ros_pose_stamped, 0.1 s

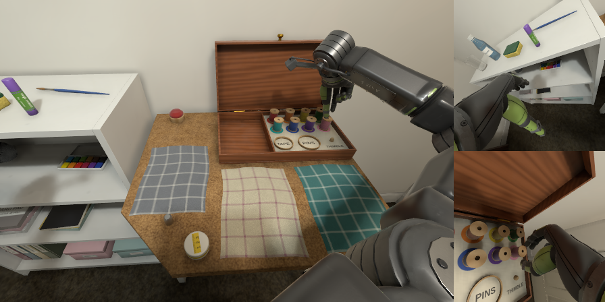R 385 -596 96, -21 -10 -97, 42 -91 0, 31, tips 15 24 124, 23 70 126, 7 70 126, -10 40 66, -22 39 60. L 499 250 185, 0 0 -100, -100 0 0, 96, tips 15 12 123, 21 -106 124, 4 -106 125, -13 -107 122, -28 -104 102. Base. Head -31 43. Camera 92 -44 427, 62 -38 -68, -52 -85 0
right_pose: {position: {x: 0.3853, y: -0.5957, z: 0.0965}, orientation: {x: 0.970, y: 0.213, z: -0.115, w: 0.024}}
right_gripper: {position: 0.0309}
right_thumb: {thumb_x: 0.0149, thumb_y: 0.0240, thumb_z: 0.1242}
right_index: {index_x: 0.0234, index_y: 0.0697, index_z: 0.1255}
right_middle: {middle_x: 0.0066, middle_y: 0.0700, middle_z: 0.1257}
right_ring: {ring_x: -0.0096, ring_y: 0.0403, ring_z: 0.0658}
right_little: {little_x: -0.0215, little_y: 0.0392, little_z: 0.0595}
left_pose: {position: {x: 0.4991, y: 0.2498, z: 0.1854}, orientation: {x: 0.707, y: -0.707, z: -0.001, w: 0.001}}
left_gripper: {position: 0.0960}
left_thumb: {thumb_x: 0.0151, thumb_y: 0.0120, thumb_z: 0.1231}
left_index: {index_x: 0.0211, index_y: -0.1056, index_z: 0.1242}
left_middle: {middle_x: 0.0040, middle_y: -0.1062, middle_z: 0.1253}
left_ring: {ring_x: -0.0125, ring_y: -0.1069, ring_z: 0.1215}
left_little: {little_x: -0.0281, little_y: -0.1044, little_z: 0.1022}
base: {forward: 0.0000, left: 0.0000, turn_left: 0.000}
head: {pan: -0.547, tilt: 0.752}

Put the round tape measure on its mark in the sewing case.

right_pose: {position: {x: 0.3846, y: -0.5789, z: 0.1020}, orientation: {x: 0.960, y: 0.263, z: -0.092, w: 0.023}}
right_gripper: {position: 0.0308}
right_thumb: {thumb_x: 0.0148, thumb_y: 0.0243, thumb_z: 0.1242}
right_index: {index_x: 0.0233, index_y: 0.0697, index_z: 0.1255}
right_middle: {middle_x: 0.0066, middle_y: 0.0693, middle_z: 0.1256}
right_ring: {ring_x: -0.0096, ring_y: 0.0410, ring_z: 0.0658}
right_little: {little_x: -0.0212, little_y: 0.0392, little_z: 0.0589}
left_pose: {position: {x: 0.4989, y: 0.2496, z: 0.1855}, orientation: {x: 0.707, y: -0.707, z: -0.001, w: 0.001}}
base: {forward: -0.0001, left: -0.0002, turn_left: 0.000}
